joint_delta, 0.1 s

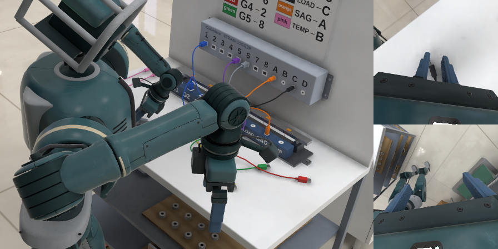R joints 7 123 20 109 -49 102 -153, 311 -366 412, 0 0 -100, 0 -100 0, 110. L joints 42 94 -78 121 83 -90 18, 158 450 37, -55 12 -83, 19 98 2, 25. Torso joints 486. Base. Camera 171 -1109 1090, 9 82 -56, 100 -5 8

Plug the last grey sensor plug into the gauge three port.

R501500500500500500500500 L513484519463512472475525 B500500500
